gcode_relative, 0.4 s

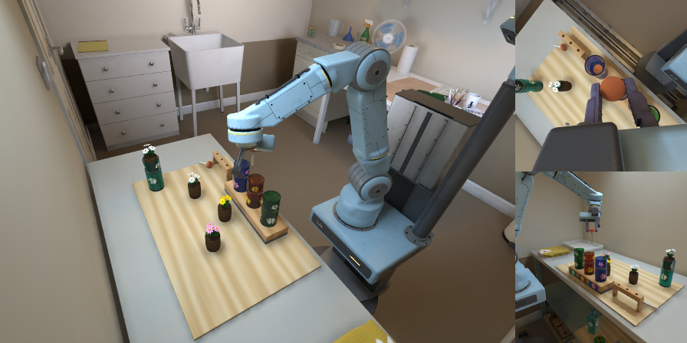R 418 -211 283, -39 -55 -74, -81 58 -1, 31. Base. Camera 790 405 762, -44 -65 -62, -85 52 6

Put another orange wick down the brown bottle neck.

G91 G1 X-5.3 Y13.4 Z-27.7 A-2.3 B2.0 C0.3 S29.3
